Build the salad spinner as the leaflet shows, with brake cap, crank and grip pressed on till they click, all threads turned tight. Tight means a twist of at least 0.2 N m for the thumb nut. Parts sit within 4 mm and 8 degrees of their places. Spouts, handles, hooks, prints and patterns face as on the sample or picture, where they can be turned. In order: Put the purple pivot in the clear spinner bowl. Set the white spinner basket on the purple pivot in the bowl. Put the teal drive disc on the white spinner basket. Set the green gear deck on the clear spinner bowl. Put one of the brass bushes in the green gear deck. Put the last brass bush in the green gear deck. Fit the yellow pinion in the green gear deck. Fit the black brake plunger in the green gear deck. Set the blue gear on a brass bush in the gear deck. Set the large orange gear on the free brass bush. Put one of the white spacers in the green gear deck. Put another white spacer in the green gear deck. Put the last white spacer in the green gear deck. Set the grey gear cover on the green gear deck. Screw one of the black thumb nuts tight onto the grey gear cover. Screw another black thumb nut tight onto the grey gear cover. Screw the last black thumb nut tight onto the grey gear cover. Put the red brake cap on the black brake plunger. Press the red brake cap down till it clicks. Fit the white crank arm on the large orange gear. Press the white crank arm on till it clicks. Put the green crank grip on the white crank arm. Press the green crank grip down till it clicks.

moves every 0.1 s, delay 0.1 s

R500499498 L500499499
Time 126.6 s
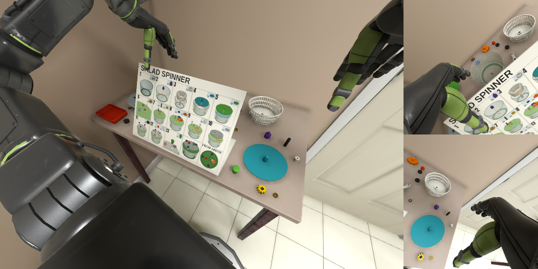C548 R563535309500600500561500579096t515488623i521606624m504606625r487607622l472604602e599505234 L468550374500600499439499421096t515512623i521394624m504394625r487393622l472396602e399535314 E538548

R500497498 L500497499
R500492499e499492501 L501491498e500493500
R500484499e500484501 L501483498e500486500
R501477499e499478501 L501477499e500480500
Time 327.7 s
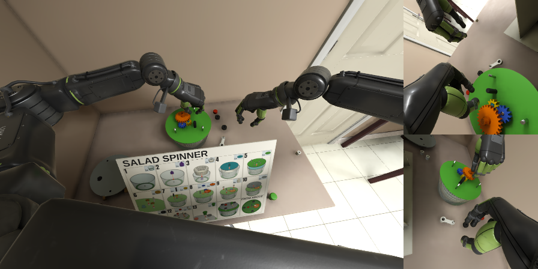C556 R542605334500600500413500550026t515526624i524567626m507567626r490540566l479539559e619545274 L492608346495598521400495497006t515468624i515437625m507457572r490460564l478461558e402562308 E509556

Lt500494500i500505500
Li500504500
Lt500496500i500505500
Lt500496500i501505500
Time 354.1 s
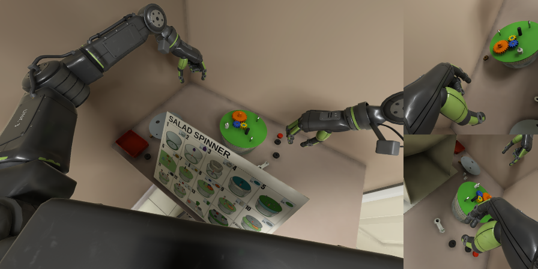C556 R578603311499600500413499550021t515529625i524565626m507565625r490540566l479540559e633548234 L491591376500600500402500478046t516495625i515412626m507456574r490459566l479461559e418555317 E509556

B500495512
hold
hold
hold
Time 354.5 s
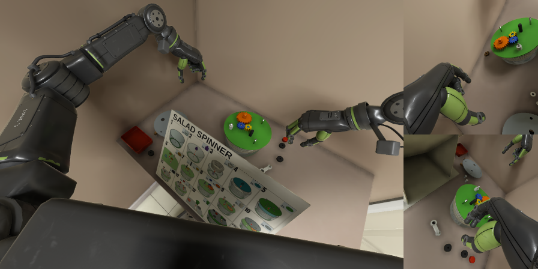C556 R578602311499600500413499550021t515529625i524565626m507565625r490540566l479540559e633548234 L491591376500600500402500478046t516495625i515412626m507456574r490459566l479461559e418555318 E509556

hold
hold
hold
Lt499502500i501497500m499501504
Lt499507500i503491500m498496522
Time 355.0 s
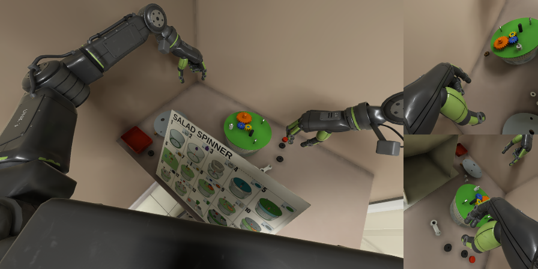C556 R579602311499600500413499550021t515529625i524565626m507565625r490540566l479540559e634549234 L491591376500600500402500478046t516495625i515412626m507456574r490459566l479461559e418555318 E509556

Lt500512499i506486499m498472543
Lt500514499i507487499m501448543
Lm501446525
Lm501468505
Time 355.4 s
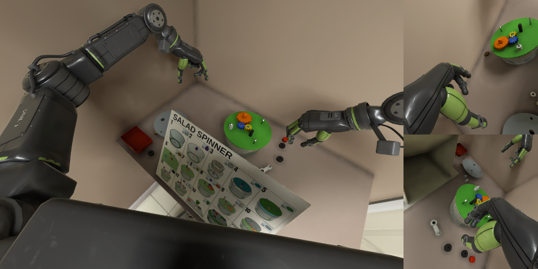C556 R579603311499600500414499550021t515529625i524565626m507565625r490540566l479540559e634549234 L491591376500600500402500478079t515508624i521397625m505430619r490459566l479461559e418555318 E509556

Li501499500m501485500
Lt500501500
hold
L499500498500501500500t500486501i500509501m500511500
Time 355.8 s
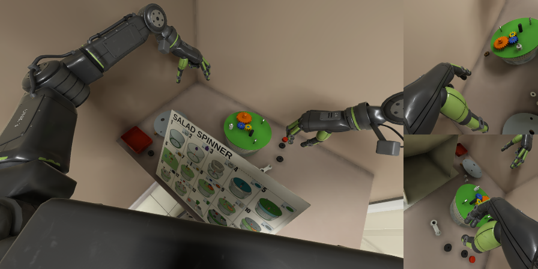C556 R579603311499600500413499550021t515529625i524565626m507565625r490540566l479540559e634549234 L491591376500600500402500478096t515512623i524394624m507395626r490459566l479461559e418555318 E509556

L499503495500503500500t500483502i500512501
L500507491500506500500t500486500i500513500m500511499
L500512487500509500500t500489500i500511500m500511500
L501516484500512500500t500488500i500512500m500512500
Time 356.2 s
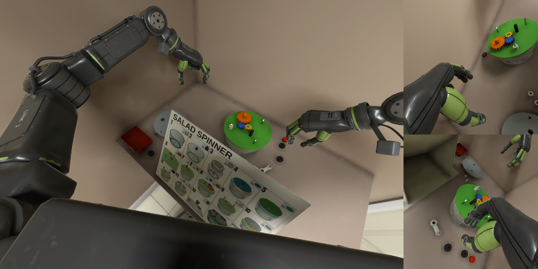C556 R579603311499600500413499550021t515529625i524565626m507565625r490540566l479540559e634549234 L492593374500600500401500483075t515497625i524407625m507406625r490459566l479461559e418556317 E509556

L501519481500514500500t500486500i500512500m500512500
L501519480500515500500t500488500i500512500m500512500
L501519480500515500500t500491500i500512500m500512500
L501519480500515499500t500498500i500505500m500506500
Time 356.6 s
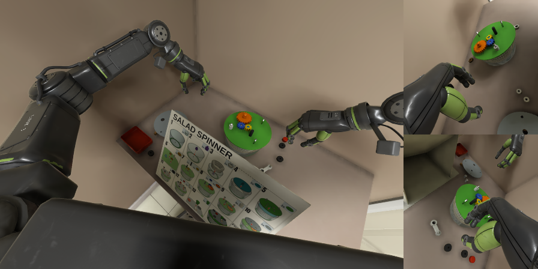C556 R579603311499600500413499550021t515529625i524565626m507565625r490540566l479540559e634549234 L492601367500600500400500503044t515481625i524422625m507421625r490459566l479461559e417561316 E509556

L501519480500515500500t501484496i499509498m499508497r500500498l500500499
L501520480500514500500t500497500i500504500m500504500r500501500l500500501
L502520481500514500500t501494499i500504500m500504500l500500501
L501521482499515500500t502479493i499512497m500512497r500500498l500500498
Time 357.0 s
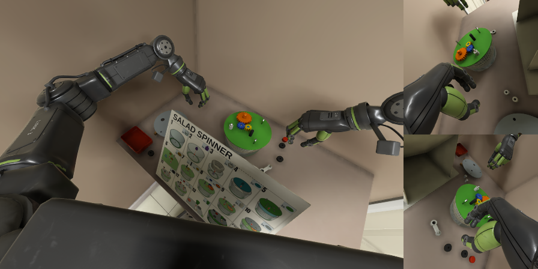C556 R579602311499600500413499550021t515529625i524565626m507565625r490540566l479540559e634549234 L494610358500600501403500525022t515470623i523433625m506432624r490460565l479461559e417566315 E509556

L501522483499515500500t500503501i500499501m500500501r500499500l500501500e506508500
L501523485500515500500i501496501l500500501
L500524488500515500500m500494502r500500502l500500501
L500525490500514500500i500498500
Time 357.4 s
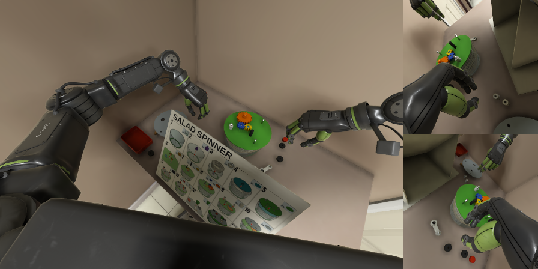C556 R579603311499600500413499550021t515529625i524565626m507565625r490540566l479540559e634549234 L494620351500600500411500546020t516469624i523434625m506434625r490460565l479461559e419571315 E509556

L500524493500514500500
L500521496500512500500
L500515497500509500500
L499509498500505500500
